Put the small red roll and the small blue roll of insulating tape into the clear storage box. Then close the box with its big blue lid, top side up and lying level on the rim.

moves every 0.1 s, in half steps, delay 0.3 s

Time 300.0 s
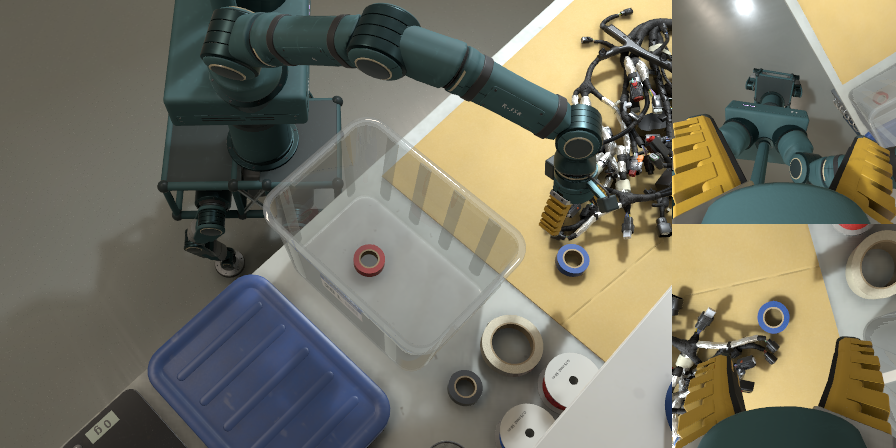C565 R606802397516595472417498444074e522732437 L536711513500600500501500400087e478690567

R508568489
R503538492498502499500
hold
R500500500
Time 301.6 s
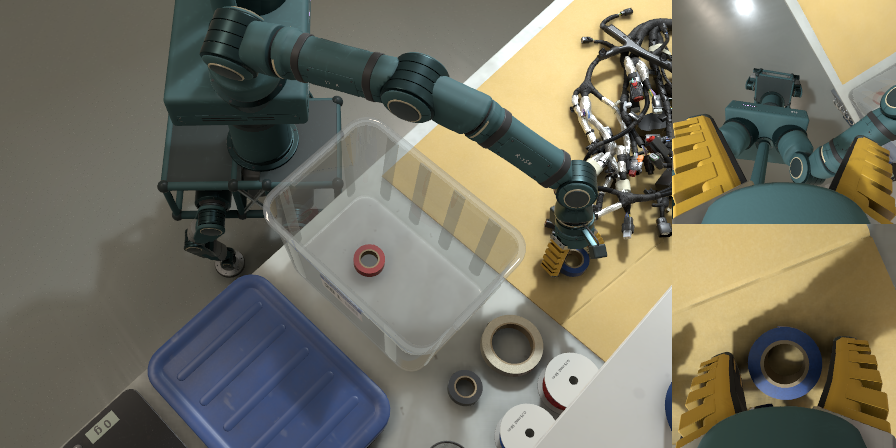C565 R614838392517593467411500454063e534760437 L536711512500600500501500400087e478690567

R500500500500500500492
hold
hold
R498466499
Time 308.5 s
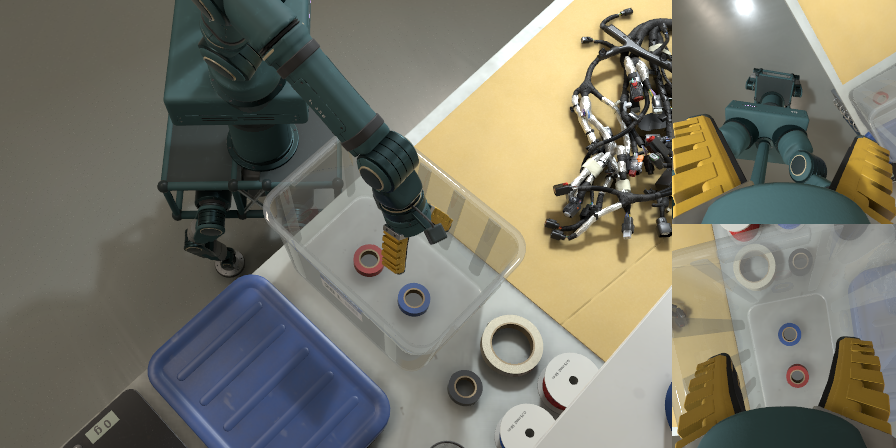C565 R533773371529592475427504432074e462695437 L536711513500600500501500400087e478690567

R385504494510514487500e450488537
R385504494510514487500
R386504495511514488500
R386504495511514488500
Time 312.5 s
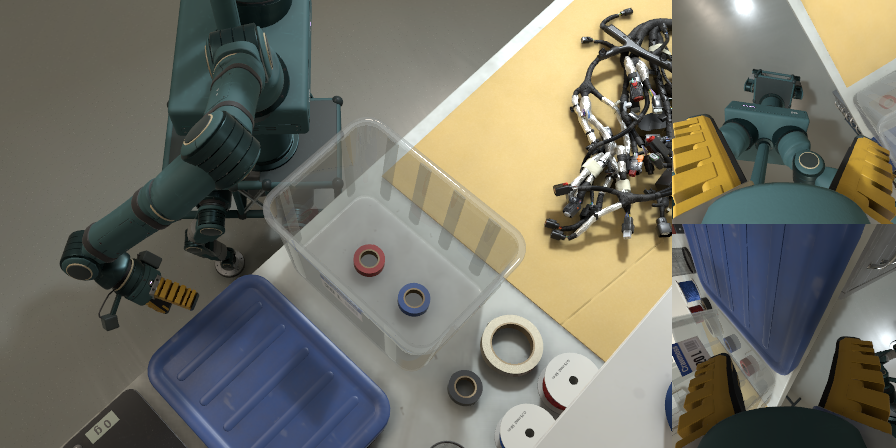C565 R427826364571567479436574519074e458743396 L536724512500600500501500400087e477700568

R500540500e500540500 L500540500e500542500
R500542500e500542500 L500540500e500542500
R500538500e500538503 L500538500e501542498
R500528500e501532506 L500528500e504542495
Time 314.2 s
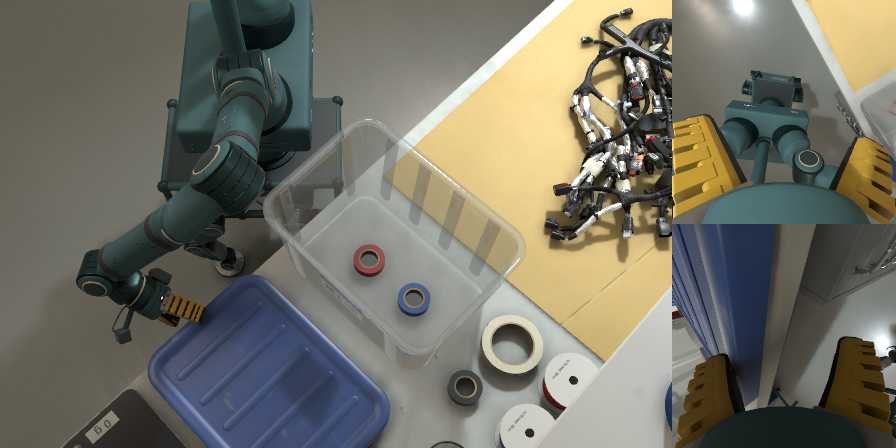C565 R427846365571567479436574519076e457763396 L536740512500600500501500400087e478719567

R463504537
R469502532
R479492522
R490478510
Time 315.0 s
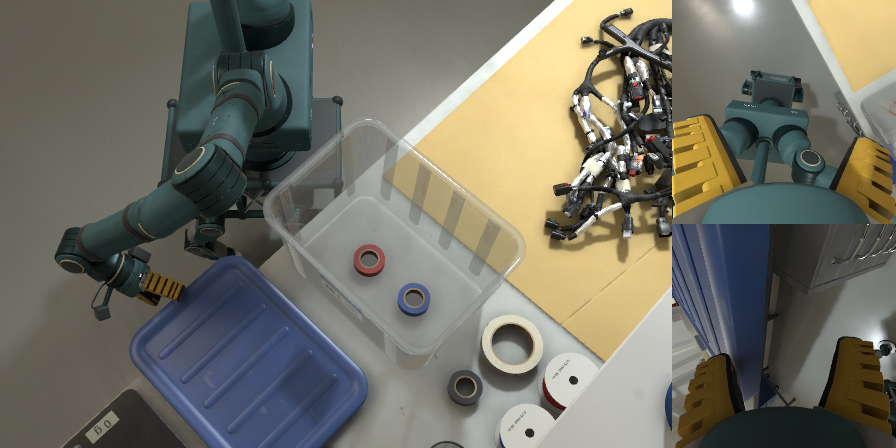C565 R416844376571567478436575519074e450763395 L536740512500600500501500400087e478719567

R495460504
hold
hold
hold
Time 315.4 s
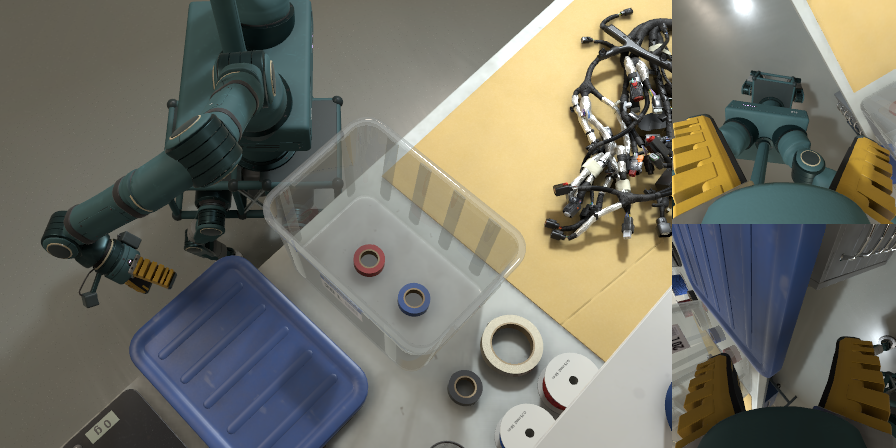C565 R414830377571567479436574519074e449752403 L536740512500600500501500400087e478719567

hold
hold
R501498498
R505492496499498502500
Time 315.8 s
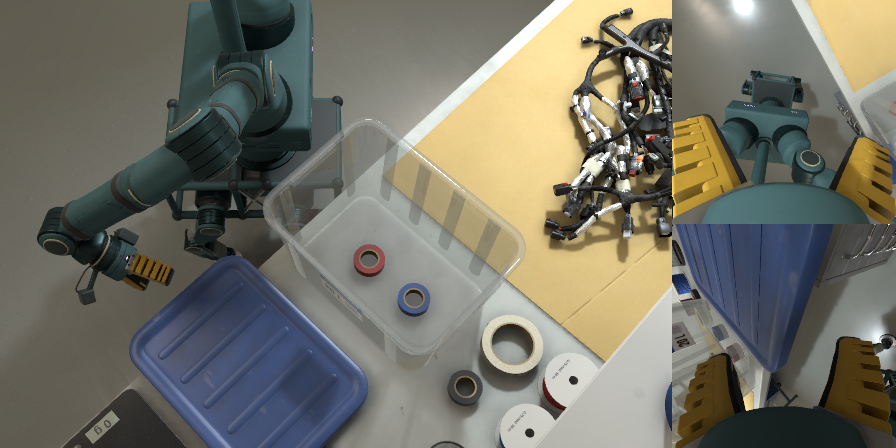C565 R414828377571567479436574519074e449750404 L536740512500600500501500400087e478719567

R509482494
R513472490496496502500
R517462488493494502500
R520454487493492502500e517468528
R522446487493492502500e518464533
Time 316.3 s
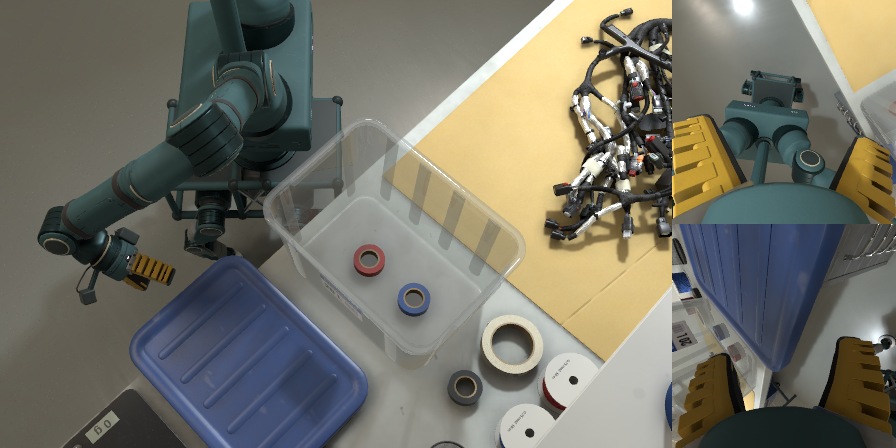C565 R415825377571567479435574518074e450749405 L536740512500600500501500400087e478719567

R525438486490492503500e515456544
R527432487490492503500e509450554
R526426492489494502500e505450561
R522424494487494500500
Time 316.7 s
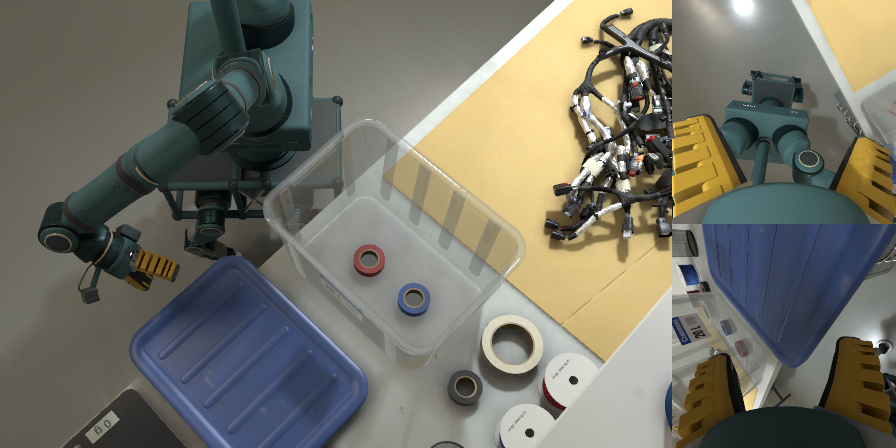C565 R420815374571568479433573510074e453742411 L536740512500600500501500400087e478719567

R518422499487494498500
R512422504488494496500
R507422508488496493500
R500428510486498492500e457466575
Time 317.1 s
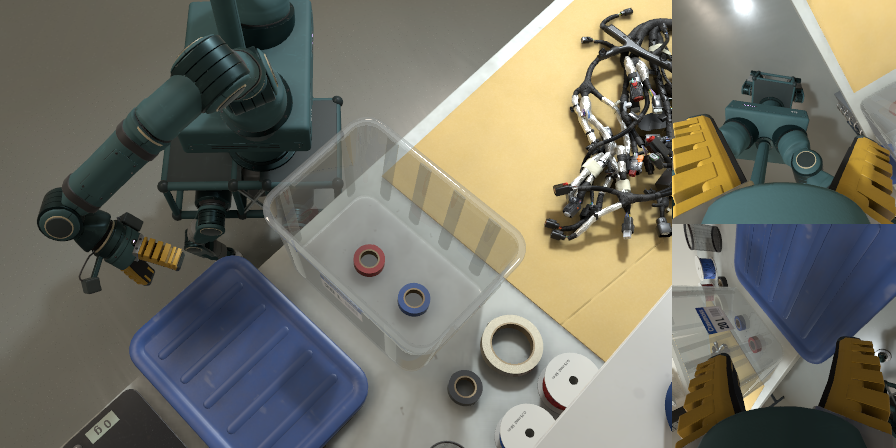C565 R425800372571567477432573501074e454732423 L536740512500600500501500400087e478719567

R492436514488500489500e445474574
R484448515490500487500e430482570
R475460514492500484500e420492565
R469472512493502482500e412502559
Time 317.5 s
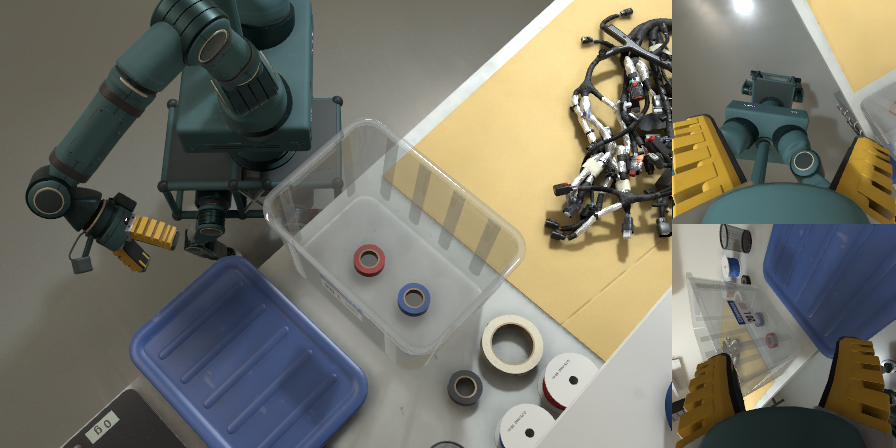C565 R426785374574561473435576493074e446723440 L536740512500600500501500400087e478719567

R464486511496502482500e407514551
R461500509498502479500e405524541
R462514504501504478500e402534532
R463526500504504478500e406540522
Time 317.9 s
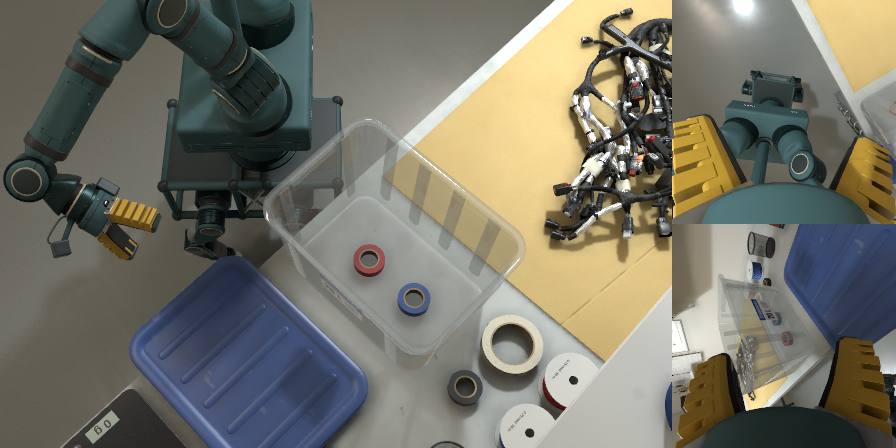C565 R420777376581551469444582489074e430721453 L536740512500600500501500400087e478718567

R465536497505502479500e410548513
R472546494507502480500e419552505
R477552491509502482500e427554498
R482554491510502483500e435552494
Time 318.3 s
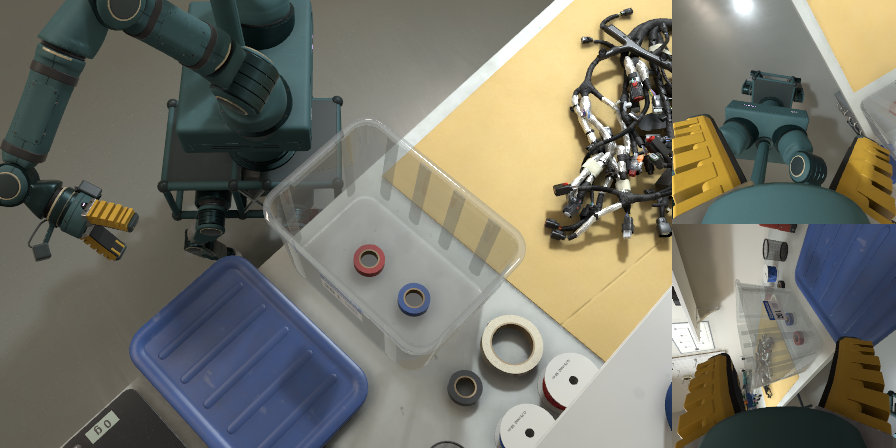C565 R412781377587538468458590491074e410727460 L536740512500600500501500400087e478719567

R487556490510500483500e441552489
R492554491511500486500e451550489
R494550491510500487500e460546487
R498544493509500492500e468538489
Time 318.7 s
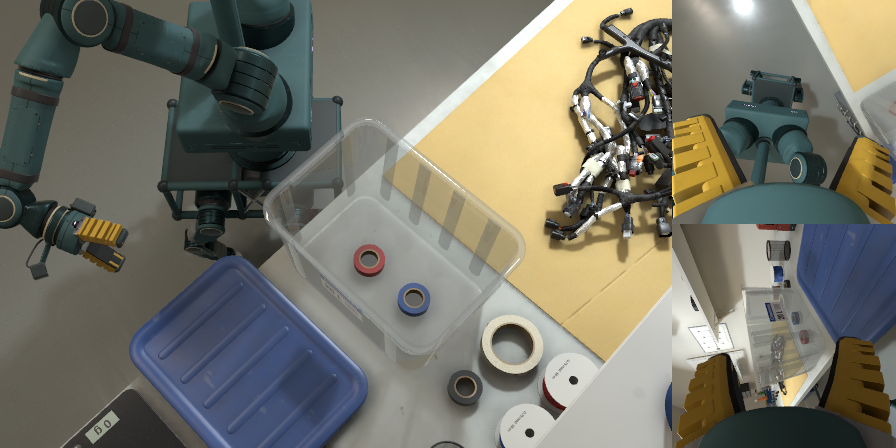C565 R408791375591528470470595498074e394739460 L536740512500600500501500400087e478719567

R499534494508500493500
R501524496504500495500
R501516498502500497500
hold
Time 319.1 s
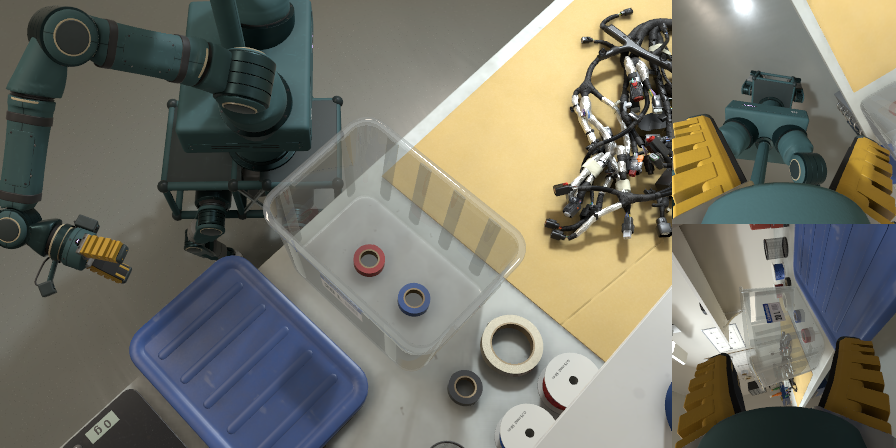C565 R407802374594521472479598504074e385748457 L536740512500600500501500400087e478718567

hold
hold
R491526486498500493500
R479554472495498486500
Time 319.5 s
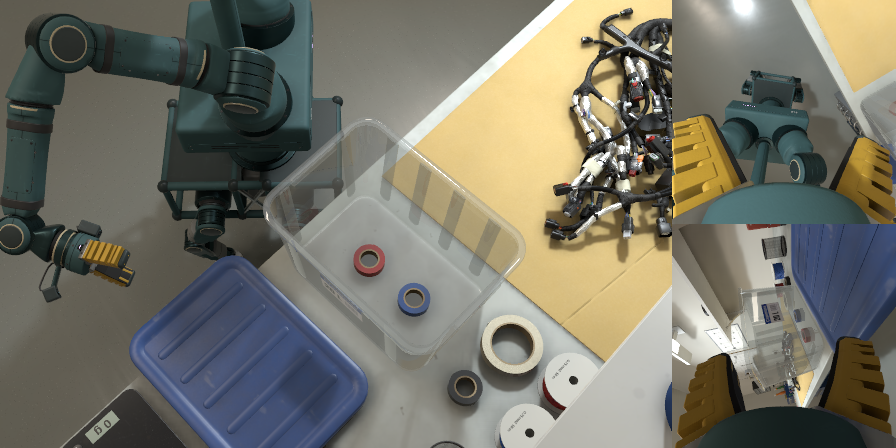C565 R407804373594520472481598506074e383751456 L536740512500600500501500400087e478718567

R468578459495498479500
R466586455494500478500
R466592455492500477500
R469590455492500477500
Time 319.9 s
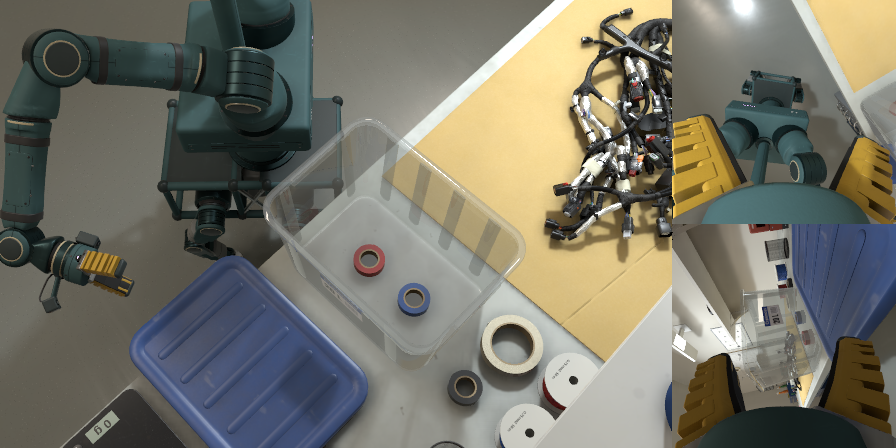C565 R404811370595513473487599503074e379758453 L536740512500600500501500400087e478718567

R477586453493500472500
R492574457493500470500e502616447
R516548465491500468500e511586456
R536522475490500470500e515550464
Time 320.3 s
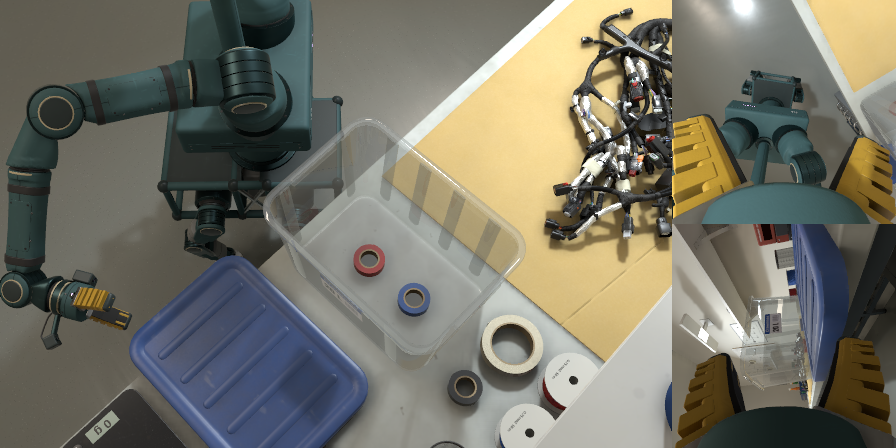C565 R397830360596495473504600499074e370785444 L536740512500600500501500400087e478718567

R543506482492500477500e514524468
R539500484495500484500e516502472
R536498485e511498478
R534500488500500497500e508496486
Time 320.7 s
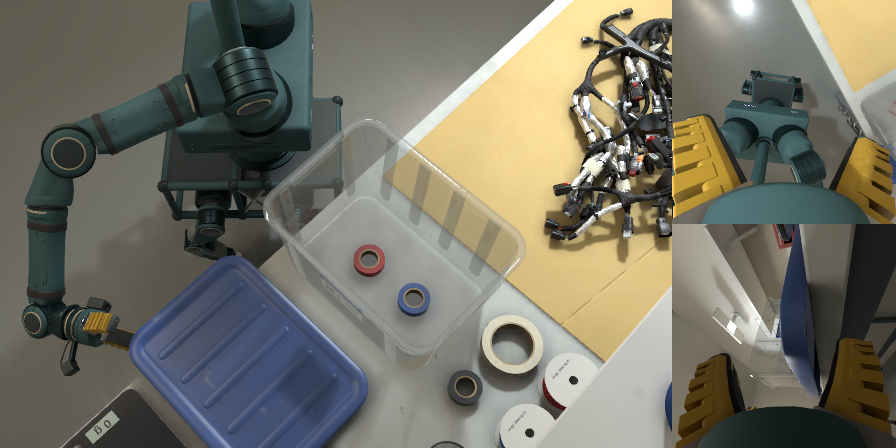C565 R401839353593473475526596493074e372804434 L536740512500600500501500400087e478719567

R523498492
hold
hold
R500500500500500500460
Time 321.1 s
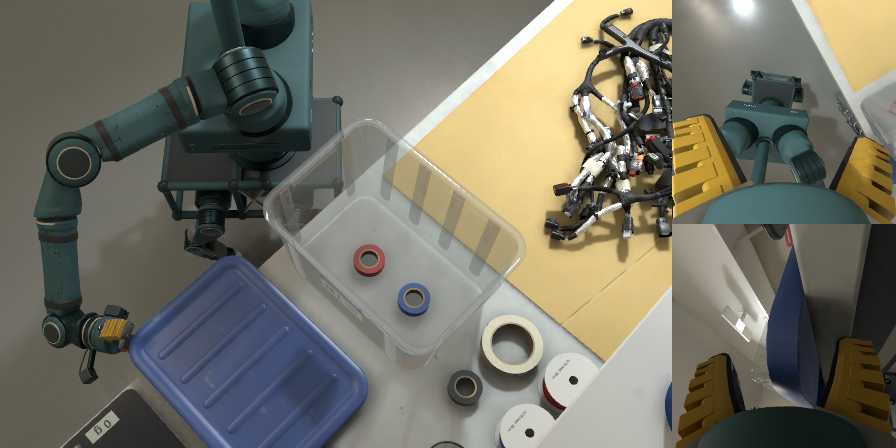C565 R409839351591467475531595491074e374804430 L536740512500600500501500400087e478719567

R500500500500500500460
R501500498500500500460
R501500498500500500460
R500500500500500500460
R500500500500500500464
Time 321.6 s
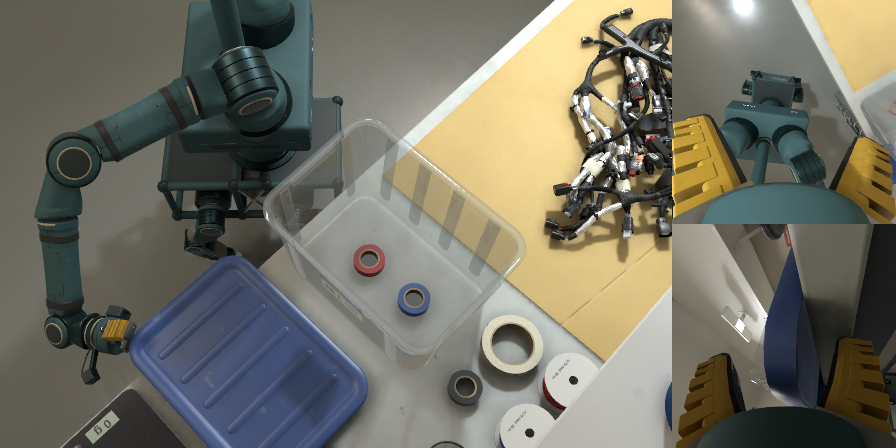C565 R409839350591468475531595491069e375804429 L536740512500600500501500400087e478718567

hold
hold
hold
hold
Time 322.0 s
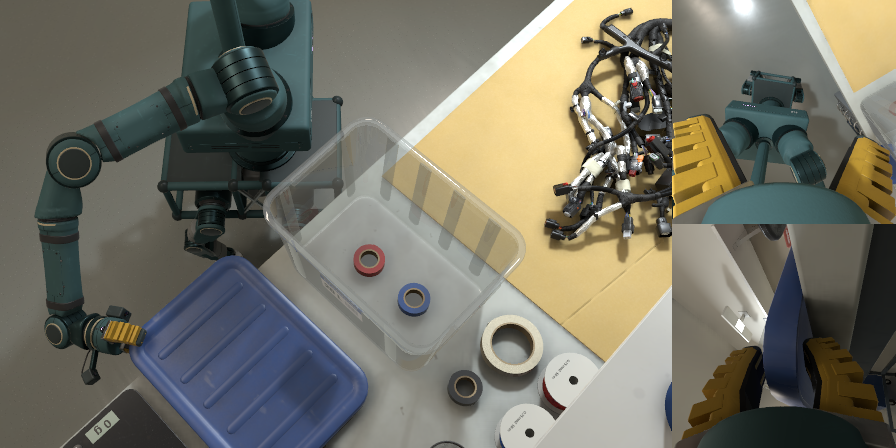C565 R409839350591468475531595491033e375804429 L536740512500600500501500400087e478718567

hold
hold
R500478500
R500454500
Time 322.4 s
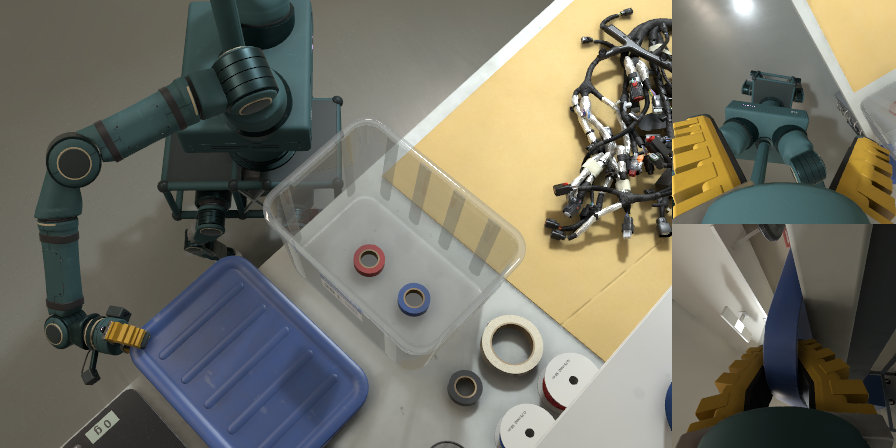C565 R409839350591468475531595491006e375804429 L536740512500600500501500400087e478718567

R499436502
R500432500
R500438500499500494500
R502452501e502468507
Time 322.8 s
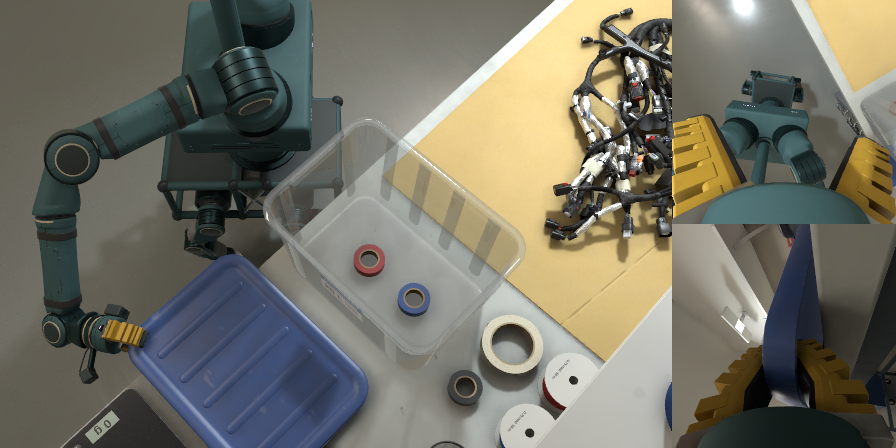C565 R409835350592469475530595492007e374800430 L536740512500600500501500400087e478718567

R500474500
R500490500
hold
hold
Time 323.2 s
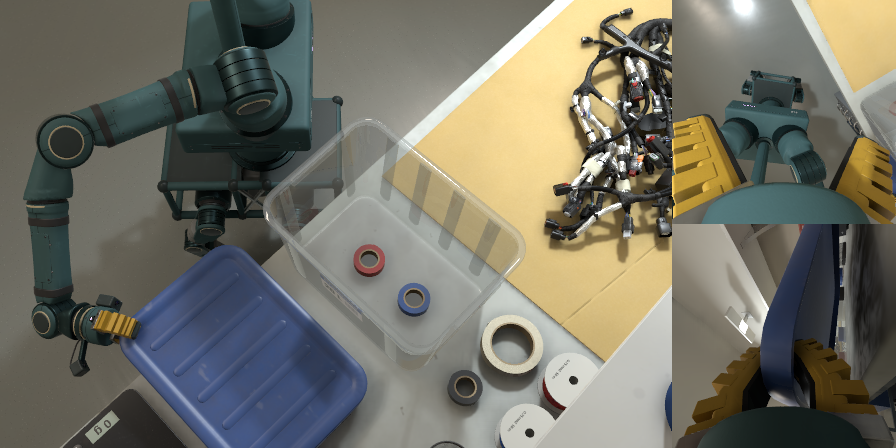C565 R409822350591469475530595492008e374791433 L536740512500600500501500400087e478719567

R500468500
R498434499499500494500
R498406499
R498394499500500493500e511436518
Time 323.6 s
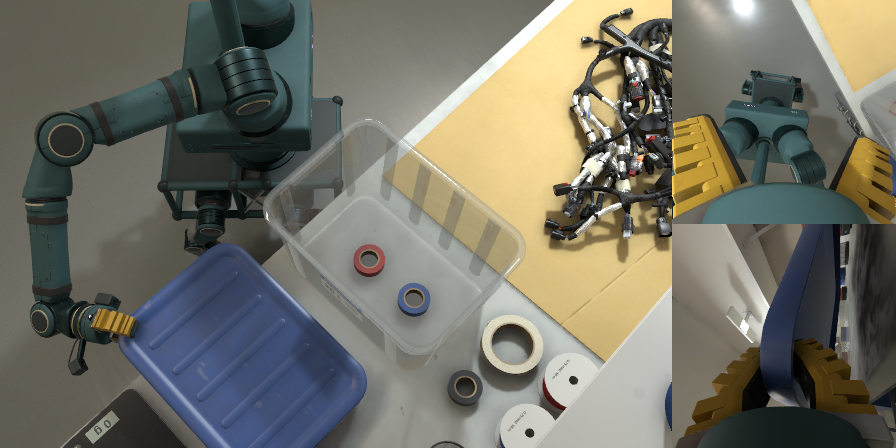C565 R409821350591468475530595492008e374790433 L536740512500600500501500400087e478719567

R498388499
R498388499499500494500
R497386498499500494500
R498388499
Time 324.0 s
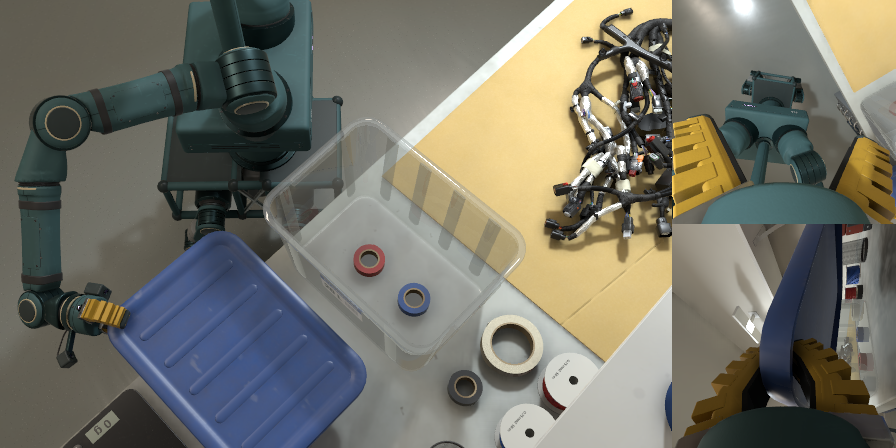C565 R409804350591467474532595492008e376780436 L536740512500600500501500400087e478719567

R500390500499502494500e524442515
R503392502500502493500
R520396513
R543410527502500494500
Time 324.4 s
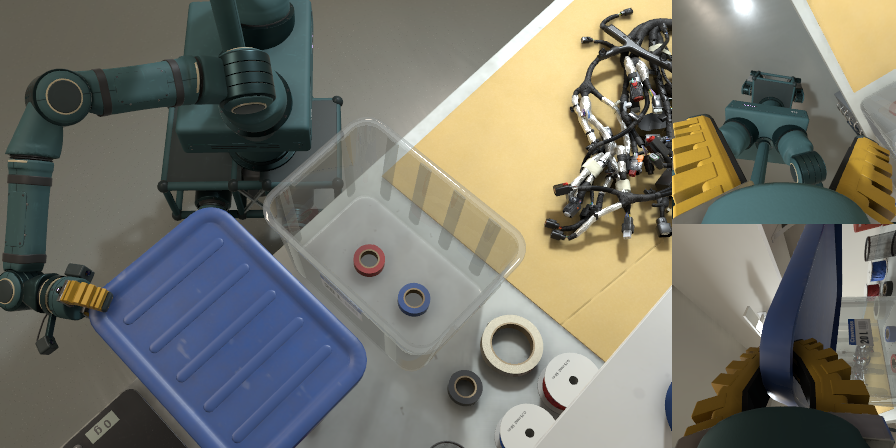C565 R409781350591467474533594493008e379767440 L536740512500600500501500400087e478719567

R569436541
R583466552502498497500e537434547
R590486557e540438547
R593494559501498498500e539446549
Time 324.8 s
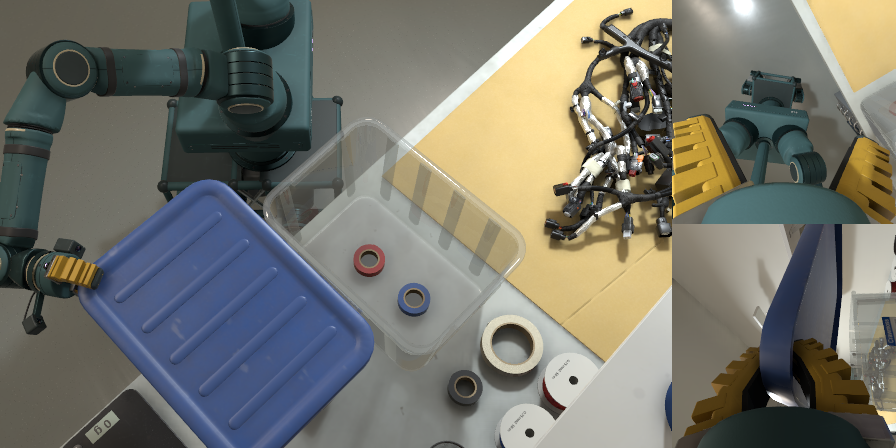C565 R413760352590466473534594494008e385754445 L536740512500600500501500400087e478718567

R593498559501498498500e533456547
R595498560503498500500e533460547
R595498560
R590498560502498497500
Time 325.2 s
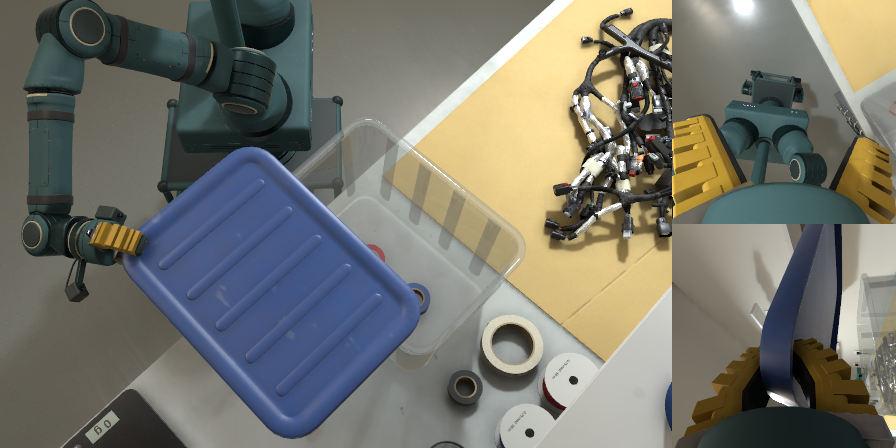C565 R431756363590466472534594496008e393740455 L536740512500600500501500400087e478719567

R592498561502498497500
R594500562502498497500
R592504558503498500500
R588508556504498498500
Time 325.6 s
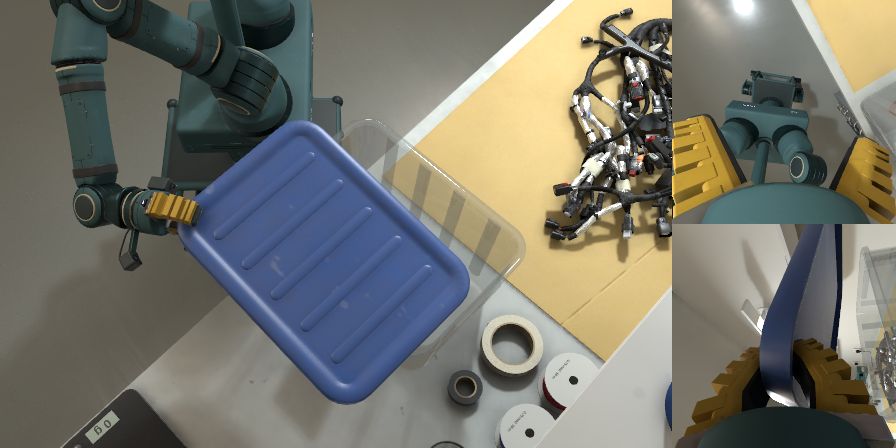C565 R450756375590468470533594498008e400733465 L536740512500600500501500400087e478719567

R574510548504498498500
R554510538504498498500
R528506519
hold
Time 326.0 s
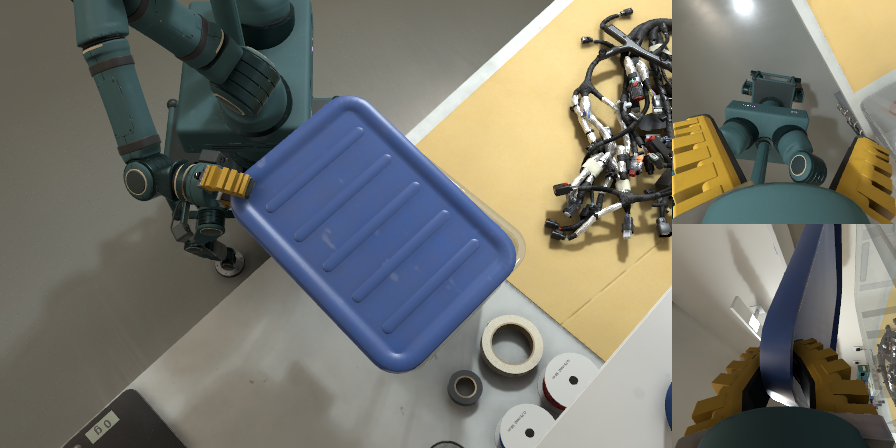C565 R470757388590471469531595502008e404729473 L536740512500600500501500400087e478719567

R500498500498498496500
hold
R499500502
R500514500
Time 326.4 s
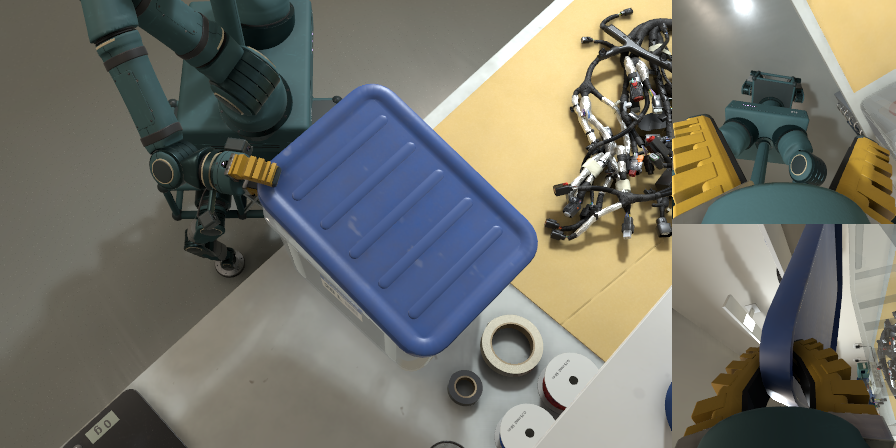C565 R477759392591472469531595504008e405729474 L536740512500600500501500400087e478719567

R502530501499500494500
R503534502
R502528504498500496500
R502518507
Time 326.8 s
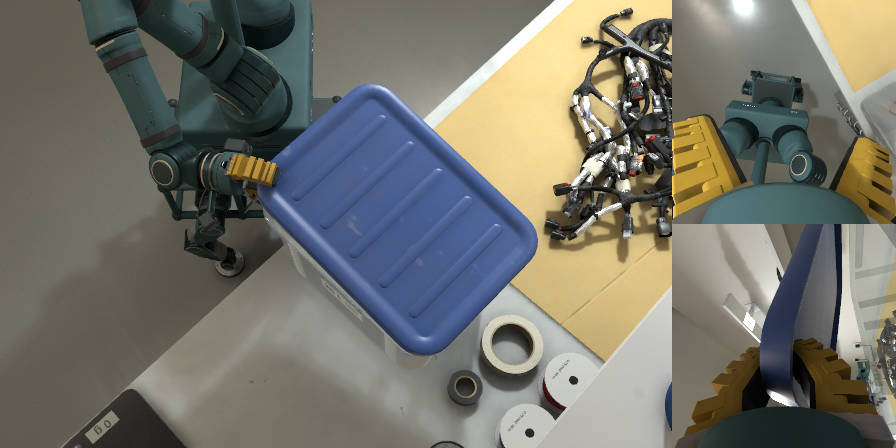C565 R477760393591472470531595504008e404729473 L536740512500600500501500400087e478719567

R501510508
R500504510497500498500
R500504510494498498500
R500504507493496500500
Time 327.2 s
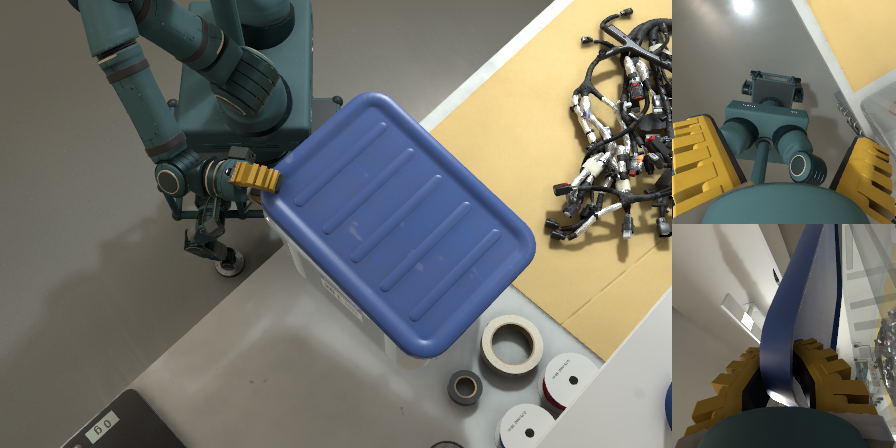C565 R478766393591471470532595503008e405729469 L536740512500600500501500400087e478719567

R498504503494496501500
hold
hold
hold
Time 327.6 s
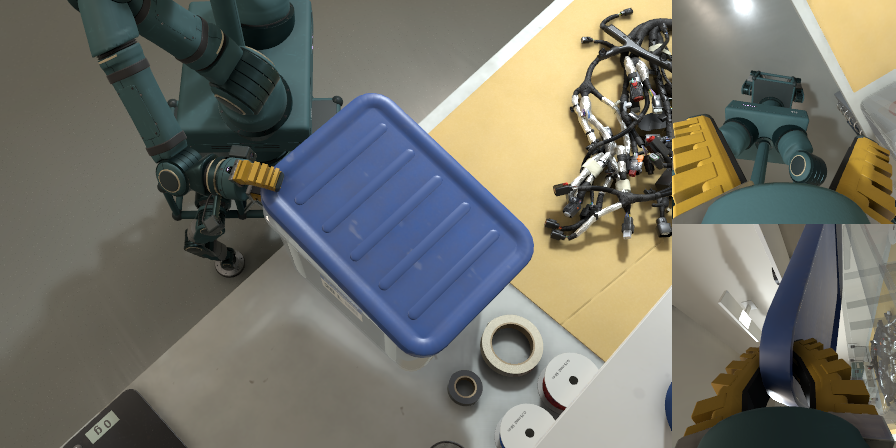C565 R477767395591471470530595500008e404729469 L536740512500600500501500400087e478719567

hold
R500496500500498510540
R500494500500498520540
R499492502501498523540
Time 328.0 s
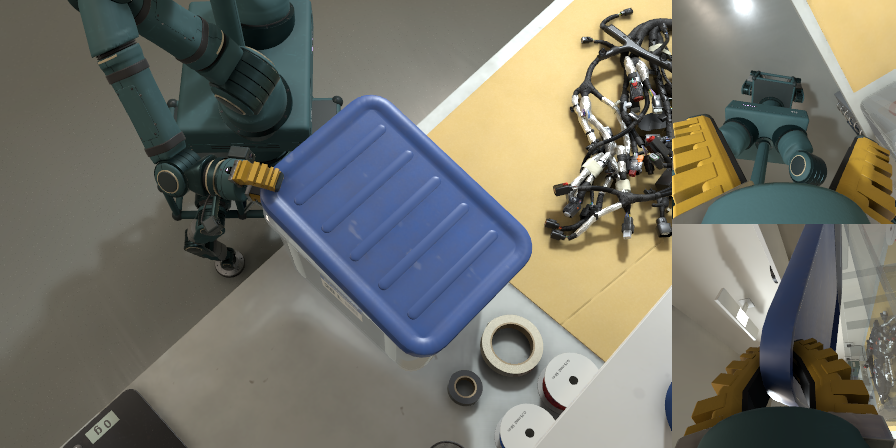C565 R477768395592472471529596499008e405729469 L536740512500600500501500400087e478719567

R499494502499498522540
R498498499499498524540
R497502500501498528540
R493502502504500528519
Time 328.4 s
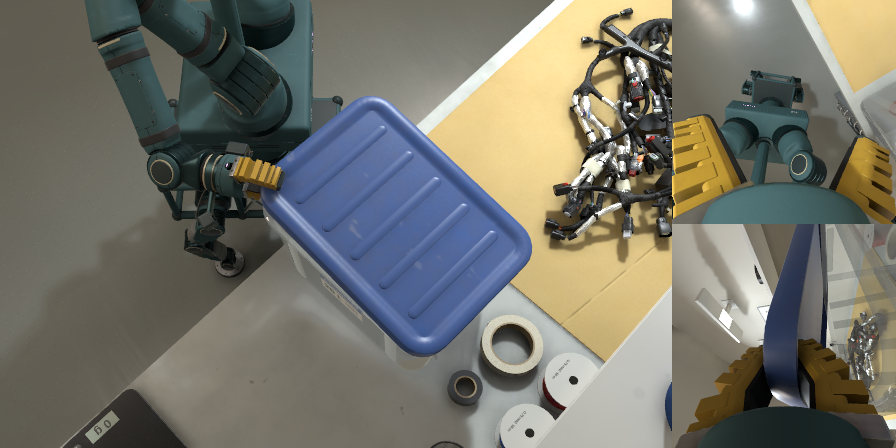C565 R477767395595485472515599500010e407727474 L536740512500600500501500400087e478719567

R486500502506500529500
R483502502509500532500
R483502502509500532500
R486506505509500532500
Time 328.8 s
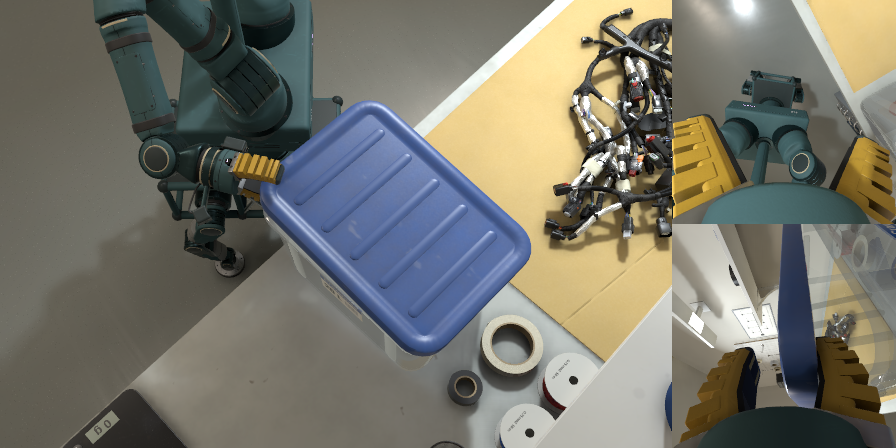C565 R476767395596504473496600501047e411725480 L536740512500600500501500400087e478719567

R488508506509500532500e526492519
R488514506507500528500e510498513
R486520505506500522500e506500509
R485518506507500520500e502500507
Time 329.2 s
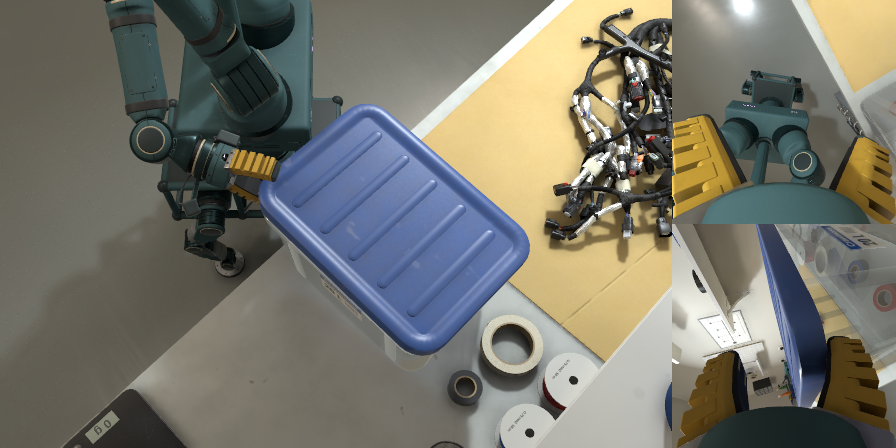C565 R473768396593528474473596508066e418723486 L536740512500600500501500400087e478719567

R485512506506500519500e496502509
R489504504503500512500e495502506
hold
hold
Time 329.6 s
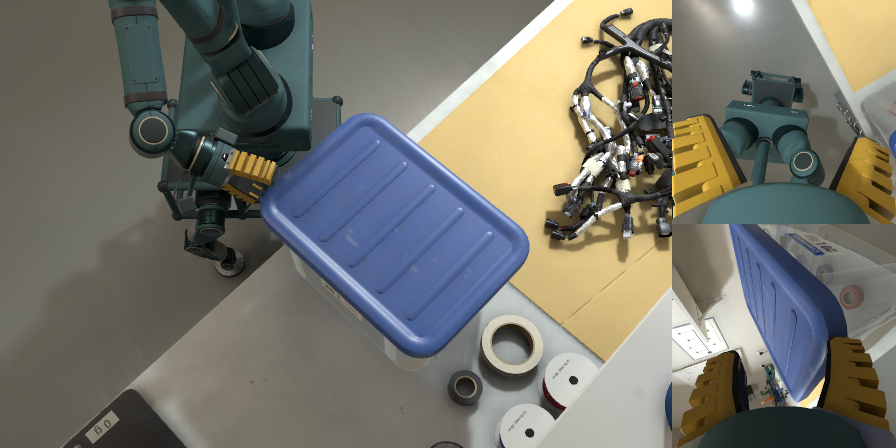C565 R470771397587544476458590512066e419722488 L536740512500600500501500400087e478719567

hold
R484484505500498500521
R462468511
R438452516
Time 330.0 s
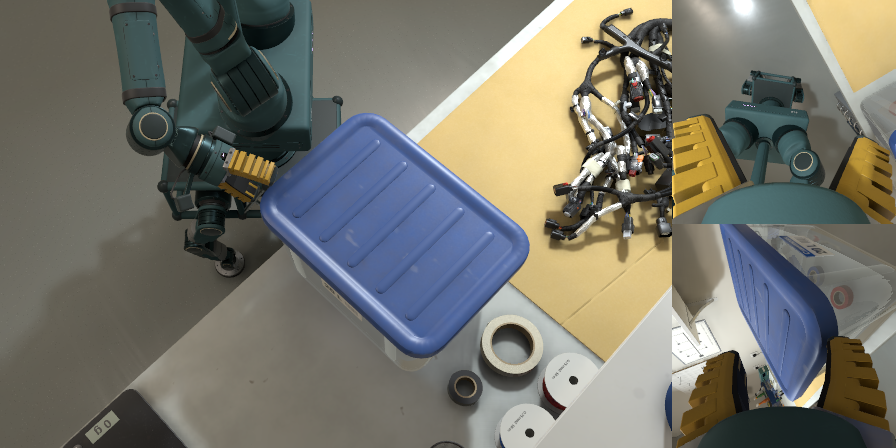C565 R469772398585547476455588513066e419723489 L536740512500600500501500400087e478718567

R427448521
R431454519
R442462514500500500500
R468478506
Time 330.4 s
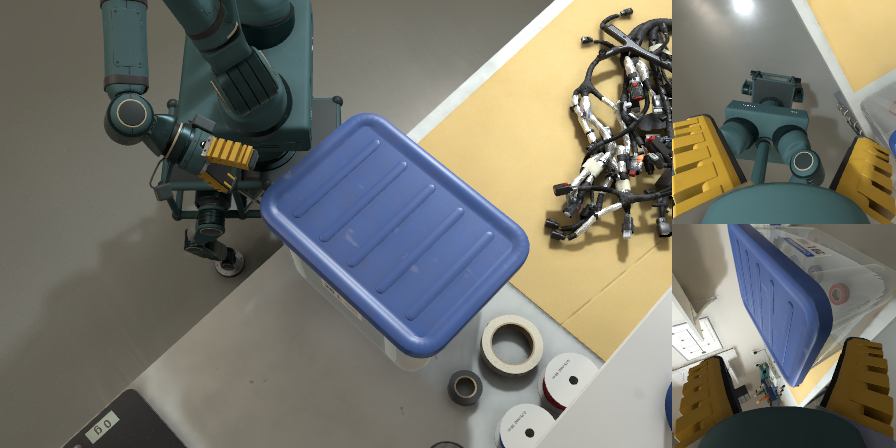C565 R460765400585547477455588513086e418724493 L536740512500600500501500400087e478718567

R490492503
hold
hold
R500500500
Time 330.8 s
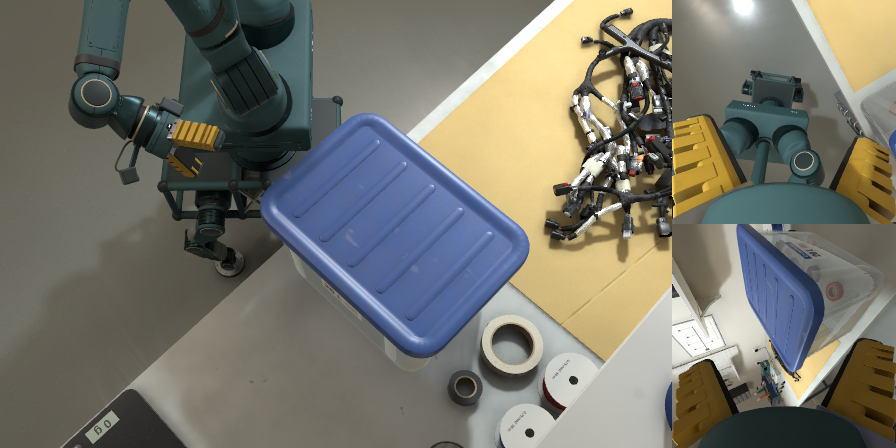C565 R450758403585547477455588513087e417725497 L536740512500600500501500400087e478718567

hold
hold
hold
hold
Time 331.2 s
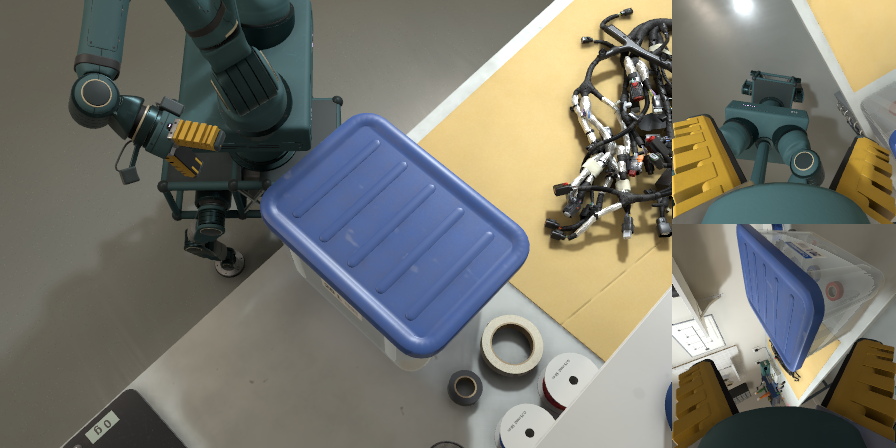C565 R451758403585547477455588513087e417725497 L536740512500600500501500400087e478718567

hold
hold
hold
hold
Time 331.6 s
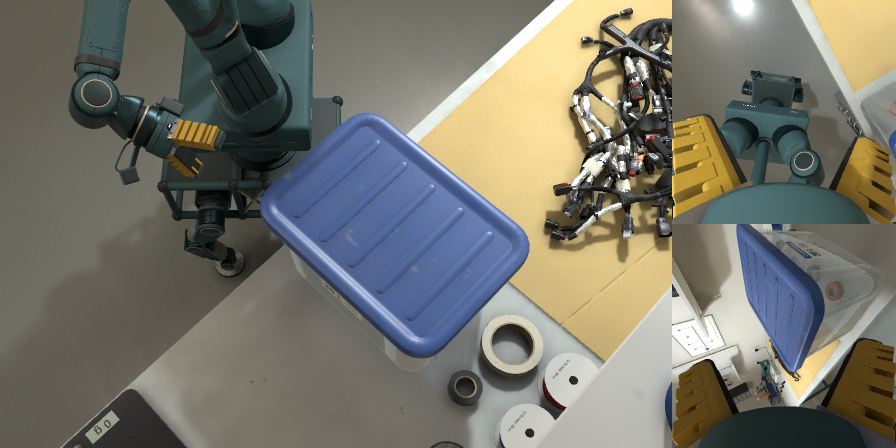C565 R451758403585547477455588513087e417725497 L536740512500600500501500400087e478718567

done
